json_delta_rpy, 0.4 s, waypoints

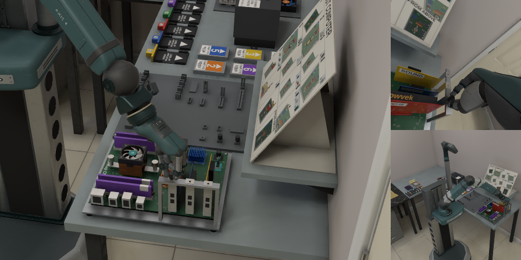R 376 603 150, 2 4 -100, 48 87 5, 0, tips 12 36 125, 18 57 126, 7 44 71. Base. Camera 1377 802 1040, -79 -12 -60, -16 99 2

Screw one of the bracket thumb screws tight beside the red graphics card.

{"arm": {"position": {"x": -0.2, "y": -0.1, "z": 0.1}, "grip": 0.04, "thumb": {"thumb_x": 4.7, "thumb_y": -4.5, "thumb_z": -0.3}, "index": {"index_x": -2.8, "index_y": 3.4, "index_z": -0.2}, "middle": {"middle_x": 0.0, "middle_y": -0.1, "middle_z": 0.0}}}
